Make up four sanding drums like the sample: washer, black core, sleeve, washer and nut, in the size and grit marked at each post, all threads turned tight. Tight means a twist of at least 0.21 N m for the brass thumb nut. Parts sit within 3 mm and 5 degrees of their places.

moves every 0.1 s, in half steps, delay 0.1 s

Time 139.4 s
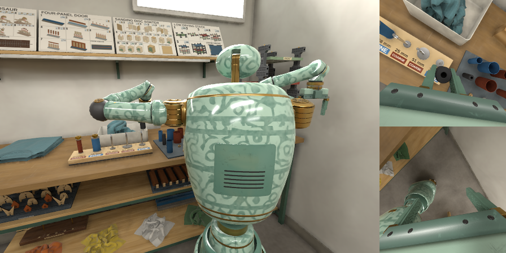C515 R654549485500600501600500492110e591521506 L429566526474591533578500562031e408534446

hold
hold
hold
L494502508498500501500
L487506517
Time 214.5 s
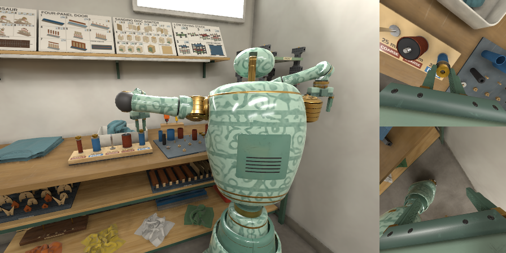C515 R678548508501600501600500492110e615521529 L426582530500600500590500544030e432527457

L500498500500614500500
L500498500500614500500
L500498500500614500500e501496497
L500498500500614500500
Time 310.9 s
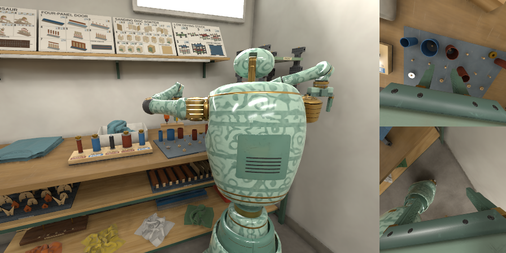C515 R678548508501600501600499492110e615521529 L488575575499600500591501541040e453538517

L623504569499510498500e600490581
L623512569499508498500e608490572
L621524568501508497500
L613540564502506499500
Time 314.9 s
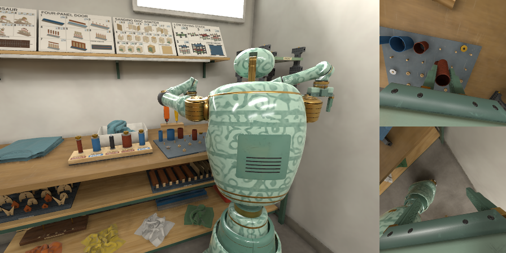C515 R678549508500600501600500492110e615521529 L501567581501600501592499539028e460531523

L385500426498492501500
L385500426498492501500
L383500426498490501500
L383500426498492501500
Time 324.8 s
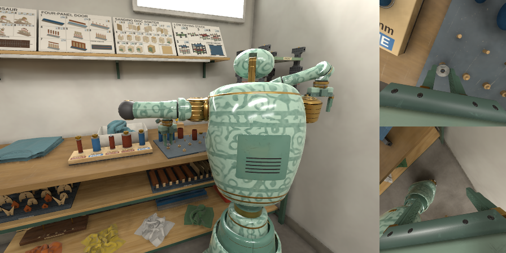C515 R678548508501600501600500492110e615521529 L468600527500600501579500562030e431537464

L477394493e498500482
L448412488e500500468
L412438480498498501500
L384458475498496501500
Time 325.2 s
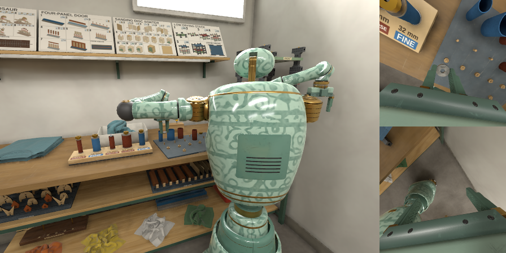C515 R678549508500600501600500492110e615521529 L458581525500600501578499562030e431537457

L369472473498494501500
L365480473
L364488471501496502500e506490467
L364494471501496502500e505494475
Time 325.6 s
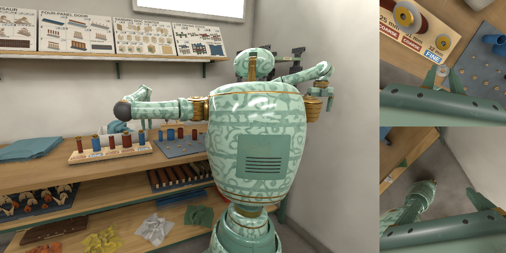C515 R678549508500600501600500492110e615521529 L431576519501600500577499564030e433535447

L366498470501496502500e503494489
L366498470499496503500e499490504
L371498473499496504500e497490516
L383500475e495490525
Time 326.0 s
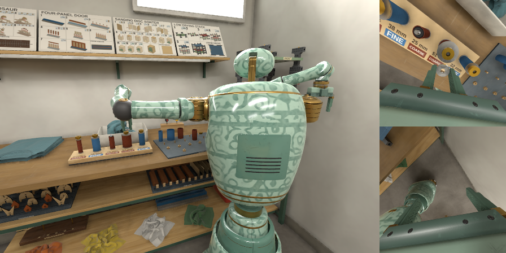C515 R678548508500600501600500492110e615521529 L404576513501600500575499566030e433533447

L412500480e497494522
L443500487
L470500493
L484500497
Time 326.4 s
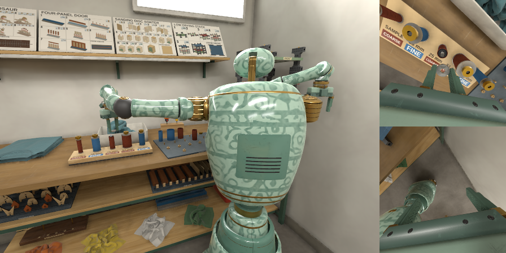C515 R678549508500600501600500492110e615521529 L391576510500600500574500567030e432532451

hold
hold
hold
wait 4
L492502507
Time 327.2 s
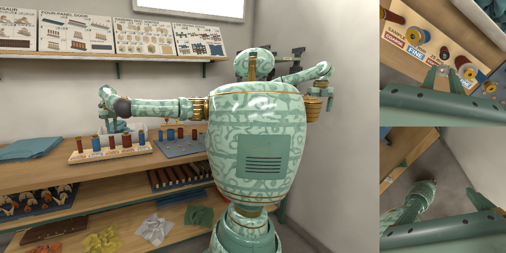C515 R678548508500600501600500492110e615521529 L390576510500600500574500567030e432532451

L484506516
L480512521
L482518521
L489518512
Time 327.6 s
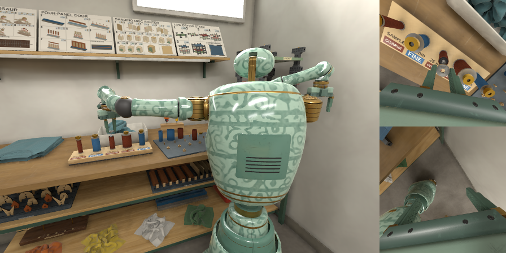C515 R678549508500600501600500492110e615521529 L386579514500600500575500567030e431533457

L495514504
L499512498
L501512497
L500510500
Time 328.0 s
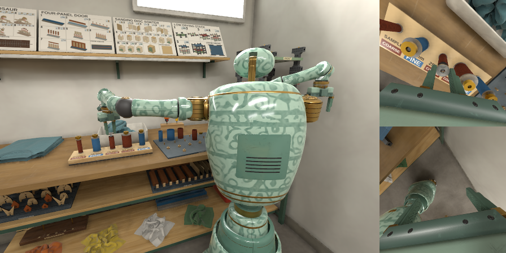C515 R678548508500600501600500492110e615521529 L385582514500600501575500567030e431533458

L500510500
L500508500
L501506497
L501506497
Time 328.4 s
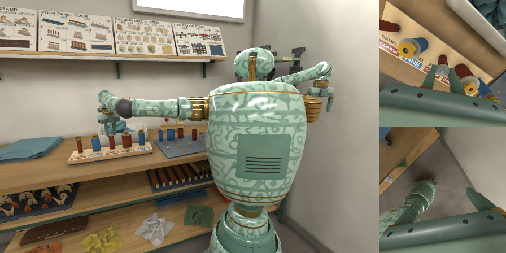C515 R678548508500600501600500492110e615521529 L385584514500600500574500567030e431534458

L499506498
hold
hold
hold
L502498499500498500513
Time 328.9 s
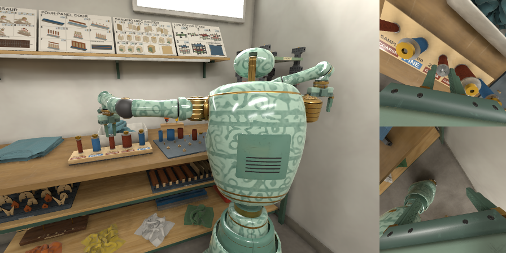C515 R678548508500600501600500492110e615521529 L385585514500600500574500567030e431534457

hold
hold
hold
L500488500
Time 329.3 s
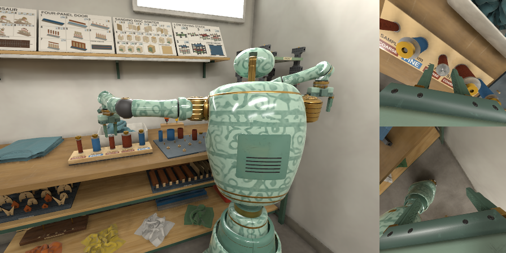C515 R678548508500600501600500492110e615521529 L385585514500600500574500567043e431534457

L500466500
L510450505
L531446517500496500500
L560462537500486500500
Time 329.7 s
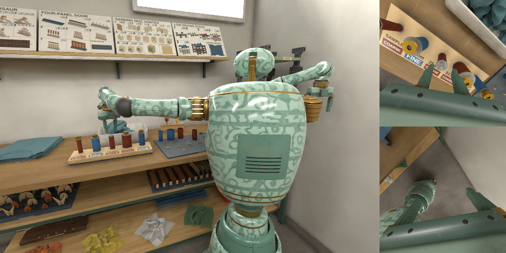C515 R678548508501600501600500492110e615521529 L388576516500600501573500568043e431532458

L590484557499474498500e498510513
L609500570499462498500
L617504574500454500500
L618504573500450500500
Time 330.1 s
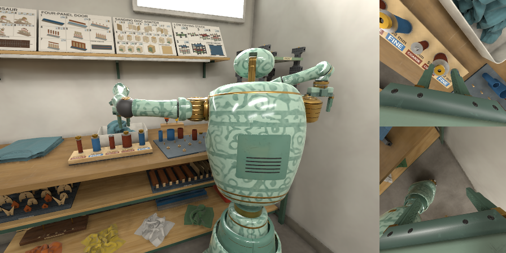C515 R678548508501600501600499492110e615521529 L409575530499600500554500584043e431534461

L618502573501450497500
L619502575501450497500
L619500575499450498500
L619498575499450498500
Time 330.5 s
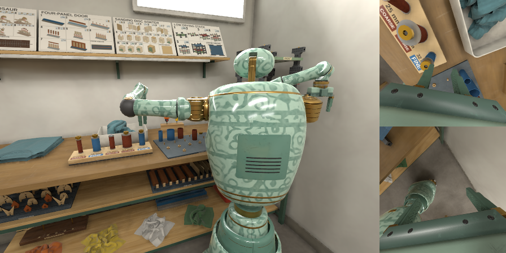C515 R678548508501600501600500492110e615521529 L433575545499600500521500598043e432535474

L618500573501450497500
L618500573502450499500
L617500574502450499500e535502594
L617498574501450497500
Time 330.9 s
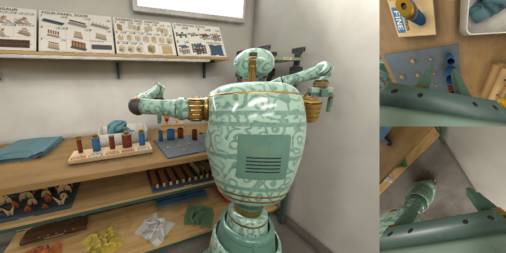C515 R678548508501600501600500492110e615521529 L457575561499600500484500599043e437536493

L617498574501450497500
L618500573500450500500
L618500573500450500500
L617500574502450499500
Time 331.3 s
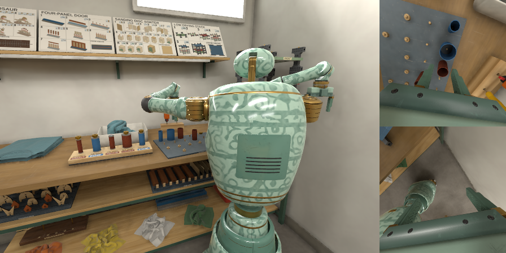C515 R678548508501600501600500492110e614521529 L482575577500600499450500587043e450537513

L616502572502450499500e590498584
L614510572502452499500e596494574
L612522573502452499500e604498567
L606540568502458499500e607512558
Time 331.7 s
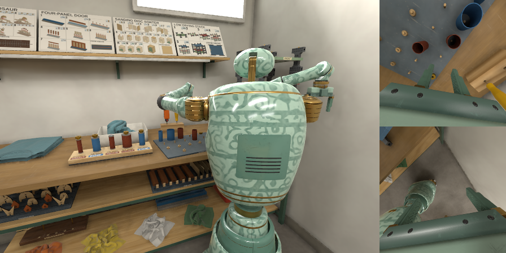C515 R678549508501600501600499492110e614521529 L506577592500600499423501564043e470537530

L598550563504470499500
L579550550504482501500
L553536533
L528520520502498499500
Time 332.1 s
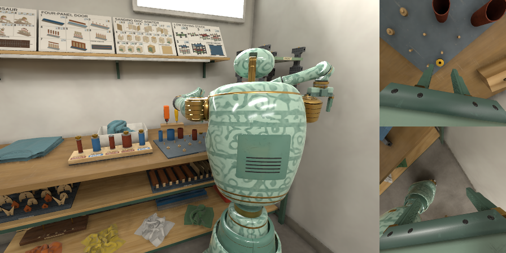C515 R678549508501600501600500492110e615521529 L523587602499600500414500551043e490540538

L512510511
L504504505
hold
hold
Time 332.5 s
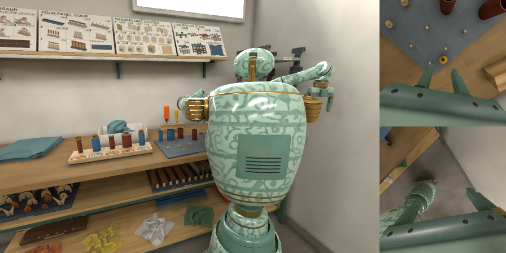C515 R678549508500600501600500492110e615521529 L525588604500600500414500551043e493541539

hold
L500500500
hold
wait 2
L498520501
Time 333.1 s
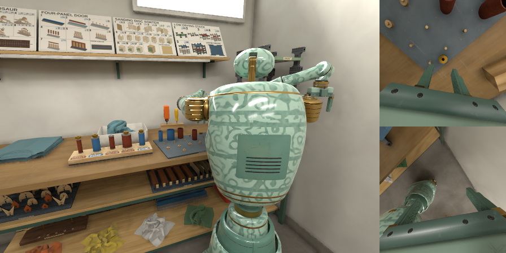C515 R678549508500600501600500492110e615521529 L525588604500600500414500551043e493541539

L498546501
L500574500
L500584500
L499574498
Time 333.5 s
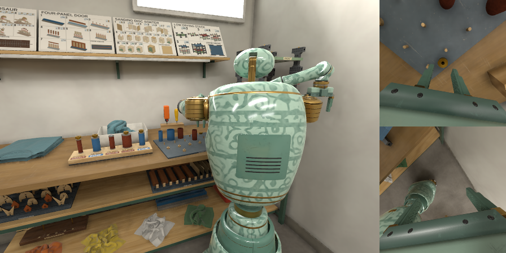C515 R678549508500600501600500492110e615521529 L525602604500600500414500551043e494548538

L499552498
L499530498
L500514500501500502480
L500504500
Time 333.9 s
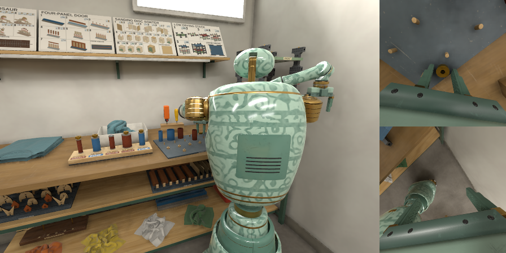C515 R678548508500600501600500492110e615521529 L524610604500600500414500551032e495552538

hold
hold
L499496498
L499478498
L499452498502500499490
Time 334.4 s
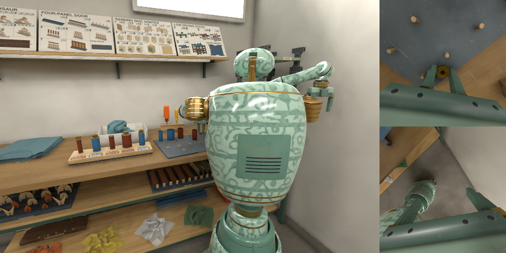C515 R678549508500600501600500492110e615521529 L524610604499600500414500551030e495552538

L500414500
L497388497
L484384489497498499500
L463400476498492501500
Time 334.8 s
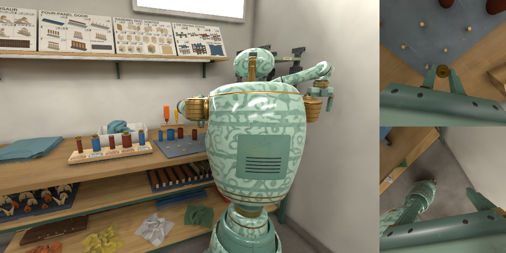C515 R678549508500600501600500492110e615521529 L524591604500600501414499551030e491541538

L427426456498484501500
L399452440500474500500
L383470431499468498500
L380478428497464499500
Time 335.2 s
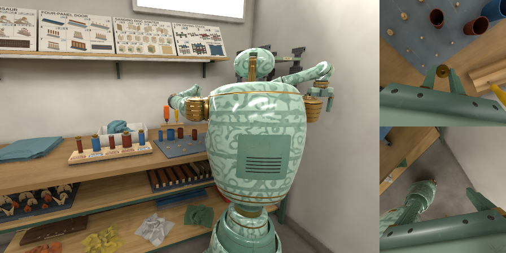C515 R678549508500600501600500492110e615521529 L508577595500600502408499539030e470537530

L380486428496464499500
L378492428498464501500
L378498428498464501500
L378498428498462501500
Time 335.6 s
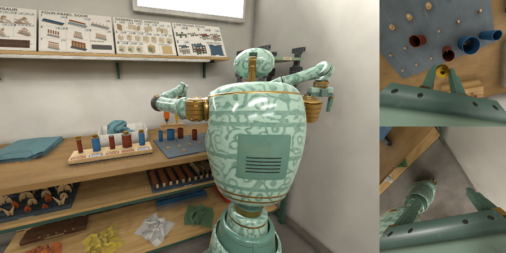C515 R678549508500600501600500492110e615521529 L483575580500600501401500515030e450537513

L380500428498462501500
L378500428498462501500
L377500426498464501500
L377498426500464500500
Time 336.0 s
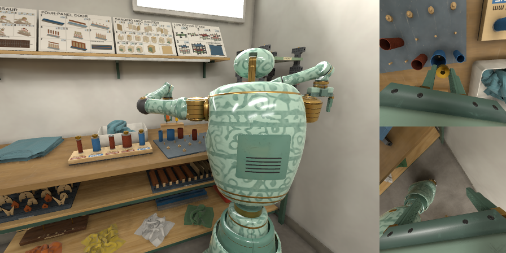C515 R678549508500600501600500492110e615521529 L458575565500600500401500488030e438537494

L380498428500464500500
L380498430498462501500
L380498430498464501500
L380500430501464502500
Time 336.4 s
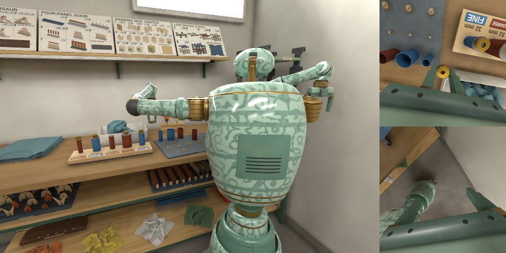C515 R678548508500600501600500492110e615521529 L433575550500600500407500462030e433535477

L380500428501464502500
L380498428498464501500
L380498430498464501500
L381498432501466502500
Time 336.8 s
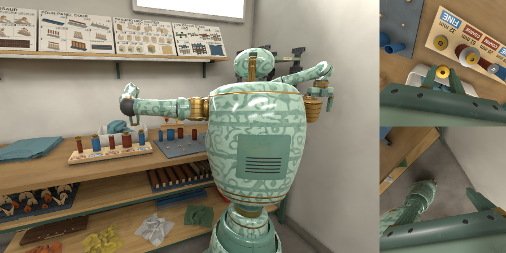C515 R678548508500600501600500492110e615521529 L408575535501600500420500440030e431533467

L386498434501474502500
L395498437499482503500
L422500454
L451500472
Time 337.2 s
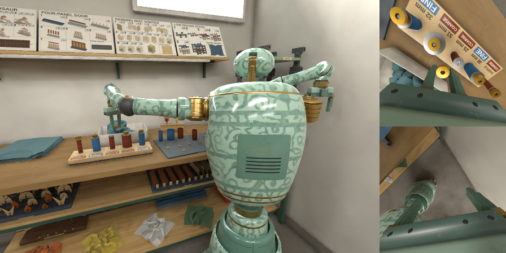C515 R678548508500600501600500492110e615521529 L386575522501600500432500427030e431533467

L474498485501500502500
L489498493
hold
L500498500
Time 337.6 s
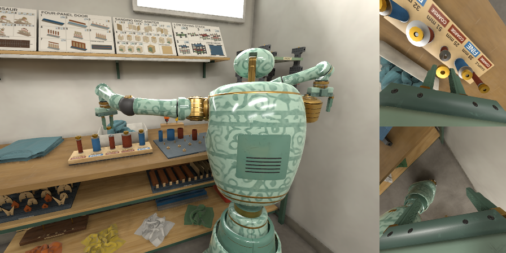C515 R678548508500600501600500492110e615521529 L381575519500600500432500427030e431533468

hold
hold
hold
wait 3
L508502491
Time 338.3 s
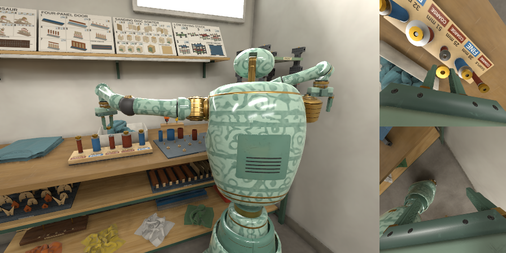C515 R678548508500600501600500492110e615521529 L381575519500600500432500427030e431533468

L515506482
L522514476
L523520480
L515520487
